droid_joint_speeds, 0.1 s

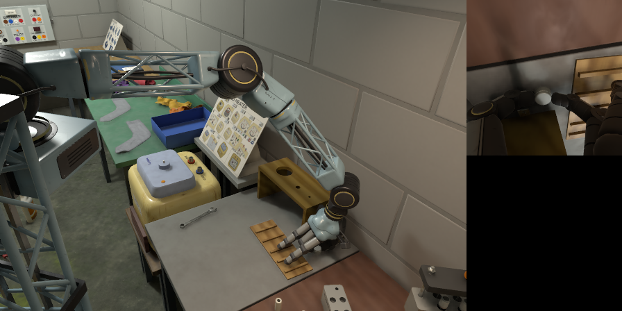R joints 50 88 -32 60 -125 -52 -35, 409 -733 8, 7 18 -98, -51 85 12, 27, tips 0 -28 158, 30 122 159, 0 22 160, -30 120 161. Torso joints 822. Camera -456 -644 878, 83 19 -52, 23 -97 0

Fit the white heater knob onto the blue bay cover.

[0.00, 0.00, 0.00, 0.00, 0.00, 0.00, 0.00, 0.93, 0.000, 0.027, 0.003, 0.000, -0.040, 0.024, 0.000, 0.000, 0.000, 0.000, -0.016, 0.014, 0.000]
